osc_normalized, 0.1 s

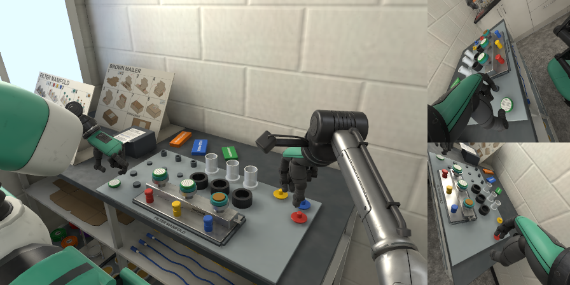R 492 -259 186, 1 0 -100, 75 66 0, 34, tips 15 22 124, 24 71 126, 6 72 125, -10 40 66, -22 39 60. L 439 303 57, 0 0 -100, -33 95 0, 30, tips 15 -16 107, 16 -78 108, 7 -43 74, -10 -40 66, -22 -39 59. Base. Camera -6 -434 564, 71 54 -45, 59 -81 -2

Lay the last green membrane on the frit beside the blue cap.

[0.000, 0.000, 0.000, 0.000, 0.000, 0.000, 0.30, 0.000, 0.000, 0.000, 0.000, 0.000, 0.000, 0.000, 0.000, 0.000, 0.000, 0.000, 0.000, 0.000, 0.000, 0.000, -0.003, 0.008, -0.027, 0.001, 0.002, -0.184, 0.38, 0.000, 0.000, 0.000, 0.000, 0.000, 0.000, 0.000, 0.000, 0.000, 0.000, 0.000, 0.000, 0.000, 0.000, 0.000, 0.001, 0.000, -0.002]
